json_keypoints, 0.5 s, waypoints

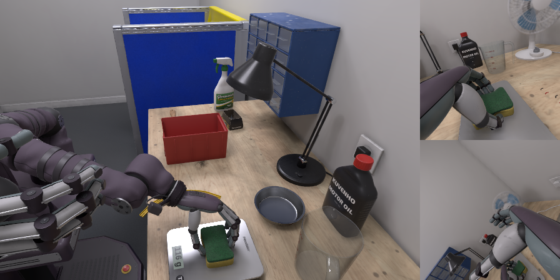R 364 -465 426, 72 70 -1, 70 -72 -1, 114, tips 15 -24 137, 21 109 141, 4 109 141, -13 110 136, -28 111 118. L 581 -356 46, 22 -43 -87, -97 0 -25, 54, tips 16 -6 140, 21 -75 141, 4 -75 141, -13 -76 136, -27 -77 121. Camera 490 -716 591, 17 82 -54, 98 -20 0
{"right": {"points": [278.2, -548.6, 427.5, 317.2, -416.8, 426.9, 410.9, -512.8, 424.9], "thumb": [15.1, -24.4, 137.4], "index": [21.1, 109.2, 140.6], "middle": [3.9, 109.5, 140.5], "ring": [-12.6, 110.0, 135.9], "little": [-28.1, 111.1, 118.1]}, "left": {"points": [554.3, -304.0, 150.4, 545.4, -356.0, 36.5, 617.1, -355.8, 54.8], "thumb": [15.6, -6.0, 139.6], "index": [21.0, -75.4, 140.9], "middle": [4.2, -74.7, 140.9], "ring": [-12.6, -75.7, 136.2], "little": [-27.3, -77.2, 120.8]}}

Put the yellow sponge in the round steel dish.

{"right": {"points": [278.3, -548.8, 427.5, 317.3, -416.9, 426.7, 411.0, -512.9, 424.9]}, "left": {"points": [553.9, -304.6, 159.7, 553.1, -356.5, 47.8, 608.4, -356.4, 61.9], "thumb": [15.9, -16.4, 139.2], "index": [21.1, -67.0, 139.8], "middle": [4.1, -68.8, 139.2], "ring": [-12.7, -66.8, 136.4], "little": [-27.3, -69.1, 120.8]}}
